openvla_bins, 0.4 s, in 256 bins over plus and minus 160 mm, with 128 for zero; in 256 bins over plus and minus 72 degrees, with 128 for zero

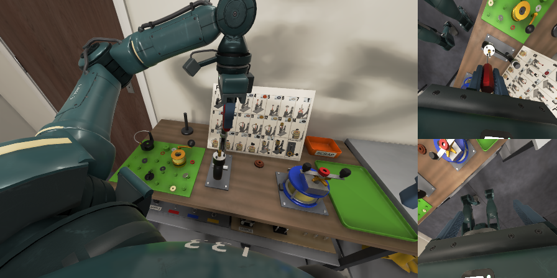R 296 93 146, 0 77 64, 80 39 -46, 110. L 48 -49 374, 1 77 64, -2 -64 77, 23. Base. Head 37 40. Camera 482, 0 -77 -64

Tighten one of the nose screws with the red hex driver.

128 128 128 128 128 128 255 128 124 125 128 128 128 1 128 128 128 128 128
